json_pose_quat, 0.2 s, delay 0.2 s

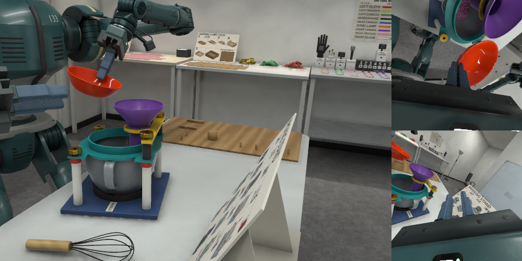R 569 -218 307, 24 97 -1, 69 -16 71, 20. L 319 66 284, 4 -55 -84, 64 -63 44, 3. Base. Camera 1096 -540 439, -58 76 -29, 79 62 4
{"right": {"position": [0.569, -0.218, 0.307], "rotation": [0.189, -0.350, -0.618, -0.678], "gripper": 0.020}, "left": {"position": [0.319, 0.066, 0.284], "rotation": [0.275, 0.900, 0.329, -0.078], "gripper": 0.003}, "base": [0.000, 0.000, 0.000]}

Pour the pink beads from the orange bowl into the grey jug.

{"right": {"rotation": [0.188, -0.351, -0.618, -0.678]}, "left": {"position": [0.310, 0.177, 0.255], "rotation": [0.255, 0.912, 0.319, -0.035], "gripper": 0.000}}
